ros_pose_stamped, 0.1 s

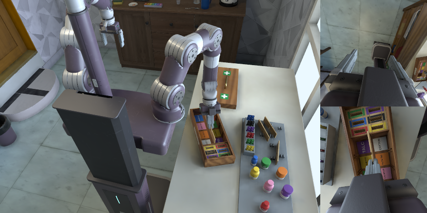R 235 -352 76, -37 -15 -92, -39 92 1, 3. L 492 245 338, 0 0 -100, 0 -100 0, 94. Base. Camera -572 -387 1045, 65 24 -72, 28 -96 -7
right_pose: {position: {x: 0.2351, y: -0.3517, z: 0.0759}, orientation: {x: 0.196, y: -0.960, z: 0.036, w: 0.198}}
right_gripper: {position: 0.0029}
left_pose: {position: {x: 0.4924, y: 0.2446, z: 0.3377}, orientation: {x: 1.000, y: 0.000, z: -0.001, w: 0.000}}
left_gripper: {position: 0.0940}
base: {forward: 0.0000, left: 0.0000, turn_left: 0.000}

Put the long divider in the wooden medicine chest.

right_pose: {position: {x: 0.2350, y: -0.3521, z: 0.0692}, orientation: {x: 0.196, y: -0.959, z: 0.037, w: 0.200}}
right_gripper: {position: 0.0000}
left_pose: {position: {x: 0.4925, y: 0.2444, z: 0.3378}, orientation: {x: 1.000, y: 0.000, z: 0.000, w: 0.000}}
